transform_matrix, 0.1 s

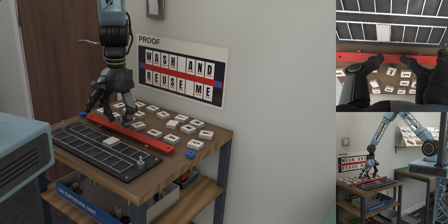R 644 34 71, 0 0 -100, 28 96 0, 42, tips 0 -34 176, 30 118 162, 0 32 178, -30 119 161. Base. Camera -215 -483 524, 85 34 -40, 38 -92 2
matrix: -0.959 0.284 0.003 0.644 0.284 0.959 -0.003 0.034 -0.004 -0.003 -1.000 0.071; gripper: 0.042; thumb: 0.000 -0.034 0.176; index: 0.030 0.118 0.162; middle: 0.000 0.032 0.178; ring: -0.030 0.119 0.161
base: 0.000 0.000 0.000

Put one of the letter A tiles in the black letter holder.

matrix: -0.956 0.293 0.003 0.710 0.293 0.956 -0.004 0.043 -0.003 -0.003 -1.000 0.070; gripper: 0.043; index: 0.030 0.124 0.157; ring: -0.030 0.124 0.157
